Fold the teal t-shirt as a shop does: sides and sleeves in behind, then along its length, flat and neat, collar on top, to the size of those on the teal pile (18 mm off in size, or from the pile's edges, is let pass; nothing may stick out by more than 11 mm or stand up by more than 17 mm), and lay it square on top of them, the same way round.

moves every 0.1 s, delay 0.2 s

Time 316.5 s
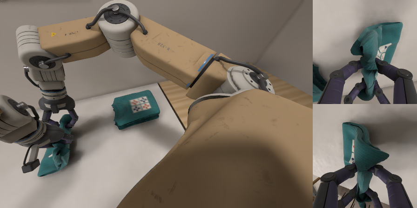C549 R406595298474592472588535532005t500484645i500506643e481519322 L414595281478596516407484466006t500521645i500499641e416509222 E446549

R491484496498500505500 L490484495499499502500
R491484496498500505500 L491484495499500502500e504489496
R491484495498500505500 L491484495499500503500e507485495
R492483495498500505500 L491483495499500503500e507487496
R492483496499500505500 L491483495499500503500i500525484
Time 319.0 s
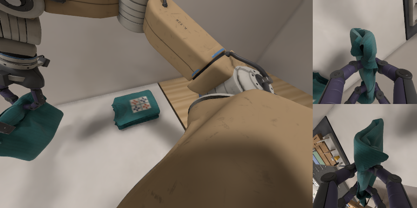C549 R401560297446582481584552488005t500484645i500505643e490506327 L400561278459589518411457512006t500521645i500499641e426487212 E446549

R513499502498510500500 L504499503499510503500
R512499501498510500500 L504499503499511503500
R511498501498510501500 L505499503499510503500
R511498500498509501500 L504499502500509503500
R511499500498508500500 L505499502500509503500
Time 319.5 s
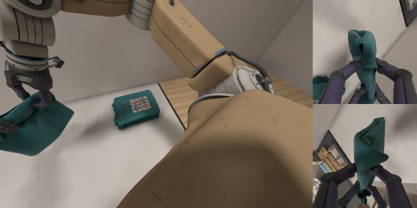C549 R408559299443581489580552470005t500484645i500505643e494506332 L402560281458588524418452531006t500521645i500499641e426486211 E446549

R510499500499508500500 L504499502500508502500
R509499500499508501500 L503499502499508502500
R508499500499507501500 L503499502499507502500
R507499500499506500500 L503499501500506502500
R506498499499505500500 L502499501500505502500
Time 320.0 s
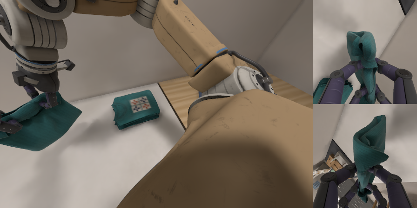C549 R412560300440580496573553457004t500484645i500505643e497505334 L404560283458586530425449543006t500521645i500499641e426485210 E446549

R504498499500504500500 L501499500500504501500
R503499499 L501499500
R503499499500501500500 L501499499500502500500
hold
hold
